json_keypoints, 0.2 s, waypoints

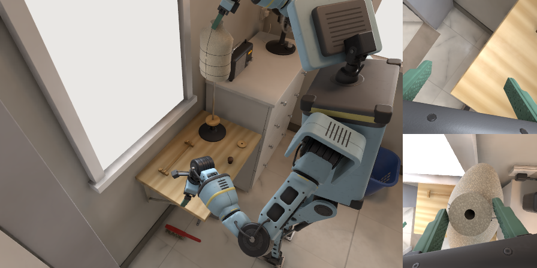R 601 -92 1392, 43 13 -89, 27 -96 -1, 64. L 431 426 893, 31 14 -94, 39 -92 -1, 106. Base. Camera 62 888 1865, 37 -59 -72, -85 -53 0
{"right": {"points": [549.2, -106.9, 1499.4, 589.6, -51.4, 1392.5, 612.2, -132.1, 1391.9]}, "left": {"points": [394.1, 409.7, 1005.8, 455.3, 368.2, 892.3, 406.2, 483.8, 893.1]}, "base": [0.0, 0.0, 0.000]}

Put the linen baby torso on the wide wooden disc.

{"right": {"points": [549.5, -108.0, 1490.4, 592.1, -60.0, 1383.5, 610.7, -124.6, 1383.1]}, "left": {"points": [394.3, 410.4, 1006.9, 455.5, 368.8, 893.4, 406.4, 484.4, 894.1]}, "base": [-0.4, -0.3, -0.001]}
